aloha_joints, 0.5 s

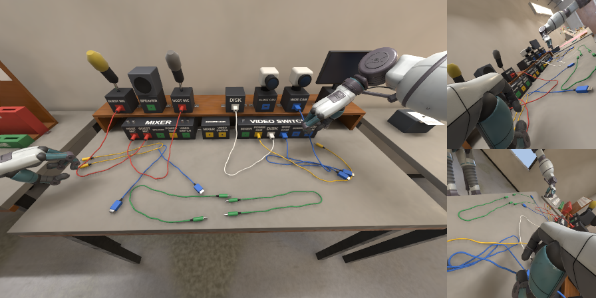R joints 127 64 -94 90 128 -77 -89, 718 -352 112, 14 5 -99, -30 95 1, 12, tips 24 35 133, 26 81 136, 9 54 93. L joints 125 104 -107 108 158 -45 -89, 550 511 68, 32 -39 -86, -54 68 -50, 9, tips 24 -37 133, 26 -79 136, 8 -54 93. Torso joints 327. Base. Head 0 45. Camera 247 0 479, 71 0 -71, 0 -100 0
[2.175, 1.816, -1.862, 1.877, 2.751, -0.786, -1.558, 0.07, 0.024, -0.037, 0.133, 0.026, -0.079, 0.136, 0.008, -0.054, 0.093, 2.212, 1.124, -1.635, 1.574, 2.236, -1.349, -1.552, 0.10, 0.024, 0.035, 0.133, 0.026, 0.081, 0.136, 0.009, 0.054, 0.093, 0.327, 0.000, 0.000, 0.000, 0.000, 0.785]

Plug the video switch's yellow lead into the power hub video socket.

[2.175, 1.817, -1.860, 1.878, 2.750, -0.787, -1.556, 0.07, 0.024, -0.037, 0.134, 0.026, -0.079, 0.136, 0.008, -0.054, 0.092, 2.145, 1.036, -1.654, 1.224, 2.245, -1.619, -2.024, 0.10, 0.024, 0.035, 0.133, 0.026, 0.081, 0.136, 0.008, 0.054, 0.094, 0.326, 0.000, 0.000, 0.000, 0.001, 0.785]
